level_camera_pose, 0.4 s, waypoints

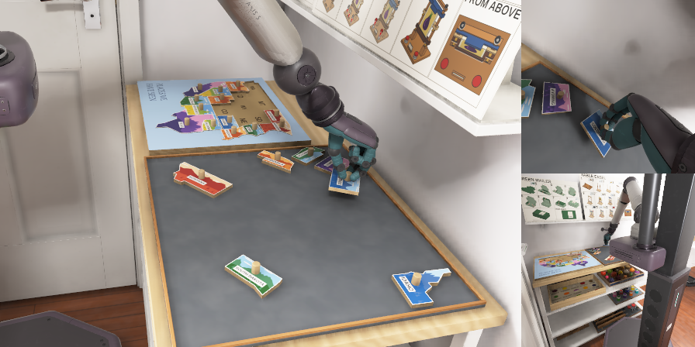R 192 449 815, 5 100 1, 98 -5 22, 3, tips 15 37 124, 24 54 125, 6 55 126, -9 41 58, -22 41 52. Base. Camera 511, 3 49 87, 100 -6 0
R548612454505600501598495522003t500500500i500500500m500500500r500500500l500500500 B500500500

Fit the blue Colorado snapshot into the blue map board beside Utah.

R534612475505600501595495531000t501509497i499496498m500495498
